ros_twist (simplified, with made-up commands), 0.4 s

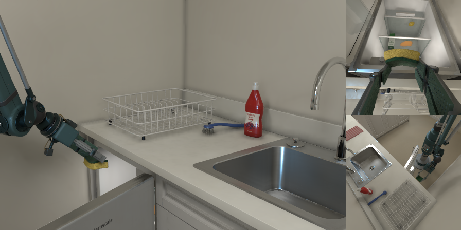R 758 349 870, 74 3 -67, -4 100 0, 73. Camera 127 -1011 1406, 58 78 -25, 80 -60 0

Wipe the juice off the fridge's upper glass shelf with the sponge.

twist: {linear: {x: -0.001, y: 0.001, z: -0.073}, angular: {x: 0.00, y: 0.00, z: 0.00}}
gripper: {position: 0.072}
